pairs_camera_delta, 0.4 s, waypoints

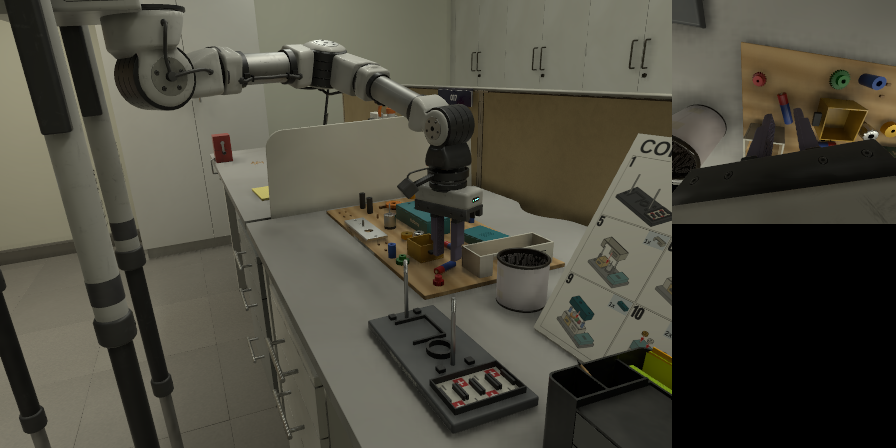R 201 49 844, 7 94 33, -64 -21 74, 28. Base. Camera 382, -7 -94 -32

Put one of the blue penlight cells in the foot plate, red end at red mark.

position x=-2 y=+23 z=+8 rotation rx=-0.3 ry=-0.1 rz=+0.3 | base forward=+0 left=+0 turn_left=+0.0
